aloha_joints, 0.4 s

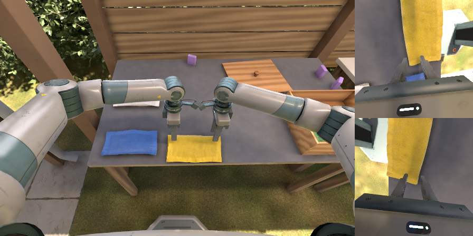R joints 56 34 -78 99 67 -89 -28, 534 -171 56, -12 0 -99, 99 1 -12, 42. L joints 66 16 -93 89 -107 82 -14, 539 14 56, -12 0 -99, -99 -1 12, 43. Torso joints 840. Base. Head 0 54. Camera 130 -1 755, 58 0 -81, 0 -100 0
[1.156, 0.280, -1.626, 1.557, -1.861, 1.435, -0.252, 0.34, 0.977, 0.602, -1.366, 1.732, 1.172, -1.557, -0.490, 0.33, 0.840, 0.000, 0.000, 0.000, 0.000, 0.948]

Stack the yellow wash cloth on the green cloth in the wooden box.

[1.126, 0.267, -1.641, 1.508, -1.884, 1.402, -0.278, 0.34, 0.946, 0.594, -1.379, 1.696, 1.143, -1.520, -0.510, 0.33, 0.840, 0.000, 0.000, 0.000, -0.002, 0.949]
